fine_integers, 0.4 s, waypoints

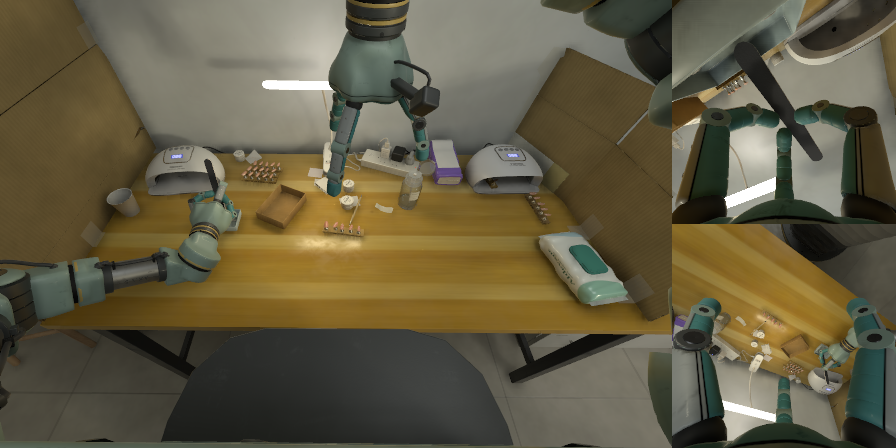R 439 -35 376, 0 0 -100, 0 100 0, 142, tips 0 -82 147, 71 41 147, -71 41 147. L 648 313 85, 99 9 -14, -8 100 2, 18, tips 0 21 133, 12 -7 132, -13 -8 132. Camera 102 2 631, 63 0 -78, 1 -100 0
43876,-3465,37635,-28,-31396,18,14210,0,-8182,14668,7070,4080,14674,-7070,4080,14674,64789,31294,8505,-609,17157,761,1801,0,2136,13278,1215,-739,13152,-1345,-757,13189

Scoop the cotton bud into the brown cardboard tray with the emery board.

43923,-3510,37605,-26,-31395,19,14210,0,-8180,14669,7068,4079,14675,-7068,4079,14675,62704,31323,8512,-616,17013,748,1393,0,1626,12996,1142,-441,13057,-1348,-439,13100
